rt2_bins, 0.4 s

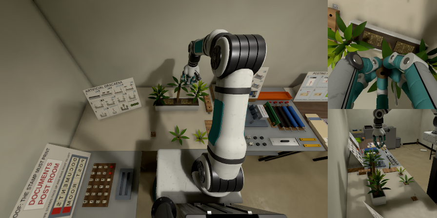R 648 8 409, -1 -2 -100, 59 81 -2, 15, tips 0 -15 146, 14 -5 146, 10 13 146, -9 13 146, -15 -5 146. Base. Head 0 57. Camera 13 187 1048, 54 0 -84, 0 -100 0

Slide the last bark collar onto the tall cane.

0 169 164 168 128 128 128 254 128 128 128 128 128 128 128 128 128 128 128 128 128 128 128 128 128 128 128 128
